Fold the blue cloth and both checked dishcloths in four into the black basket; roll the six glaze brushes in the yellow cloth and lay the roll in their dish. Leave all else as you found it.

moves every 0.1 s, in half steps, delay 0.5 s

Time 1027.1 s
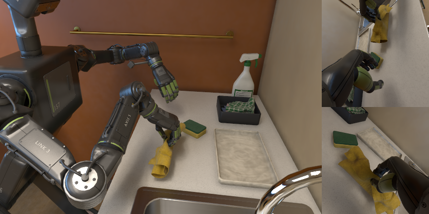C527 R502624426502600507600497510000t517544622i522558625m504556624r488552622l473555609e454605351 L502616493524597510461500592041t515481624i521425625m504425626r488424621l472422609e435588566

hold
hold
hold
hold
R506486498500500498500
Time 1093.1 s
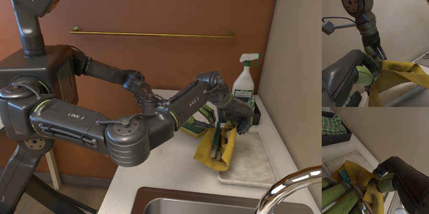C527 R559610423509599509596489525000t516545622i522558625m504555624r488552622l473555609e478577357 L539613427576562479441579516000t516455622i522442625m504446624r487448622l473447609e463605515

R471498501 L469498500
R471496501 L471500501e499502504
R469496500 L470498503e499500504
R468498502 L468498502e497504503
R468500502 L468502502
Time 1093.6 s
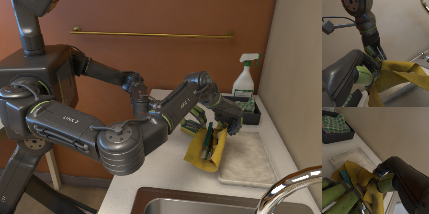C527 R550610422508599509596490525000t516545622i522558625m504555624r488552622l473555609e476578351 L530613425576562479440579517000t516455622i522442625m504446624r487448622l473447609e462607515

R468502502 L470502503
R470500503 L471500501
R470502503 L468502502
R468502502 L468502502
R468502502 L470502503
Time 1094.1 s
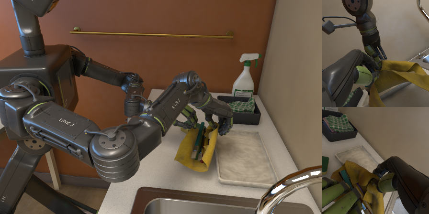C527 R543610422508599509596489525000t516545622i522558625m504555624r488552622l473555609e473579347 L522613425576562479441579517000t516455622i522442625m504446624r487448622l473447609e461609516

R468502502 L470504503e498504501
R470502503 L468504502
R470504505 L470502503
R470504505e494494490 L470504505
R470504505e494494490 L470504505
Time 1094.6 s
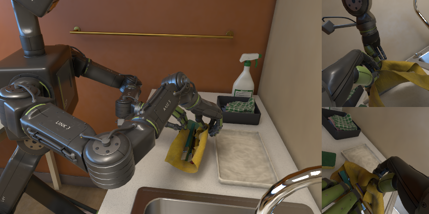C527 R535611422508599509596490525000t516545622i522558625m504555624r488552622l473555609e471580344 L514614425576562479441579517000t516455622i522442625m504446624r487448622l473447609e459612517

R470502505e497502497 L470504505
R470504505 L470504505
R472504505 L471506507
R472506505 L472506505
R470508505 L470508505
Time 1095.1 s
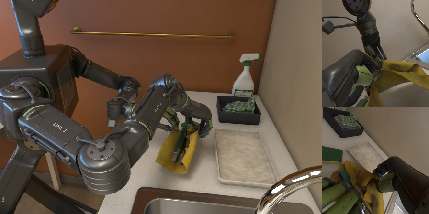C527 R527613422508599509596490525000t516545622i522558625m504555624r488552622l473555609e469580341 L506615426576562479441579517000t516455622i522442625m504446624r487448622l473447609e458614517

R469508507 L470508505e496506501
R469508507 L471510507
R472510505 L474510506
R474512506 L474512506
R476512506 L474512504
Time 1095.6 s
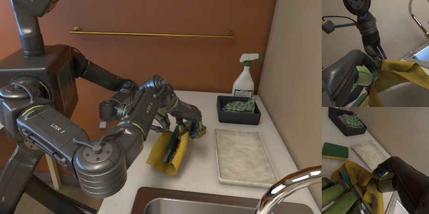C527 R519615423508599509596490525000t516545622i522558625m504555624r488552622l473555609e468581339 L499617427576562479441579517000t516455622i522442625m504446624r487448622l473447609e455617517

R478514505 L478516505
R481518503 L480520505
R485522502 L484522504
R489522503 L489522501e496506501
R493514502 L496514501
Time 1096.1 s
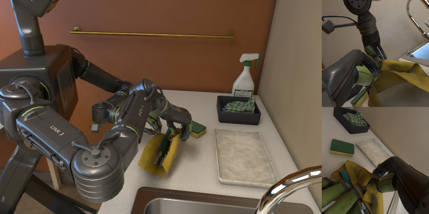C527 R512618424508599509596490525000t516545622i522558625m504555624r488552622l473555609e467583338 L492621428576562479441579517000t516455622i522442625m504446624r487448622l473447609e453620518

hold
hold
hold
hold
hold
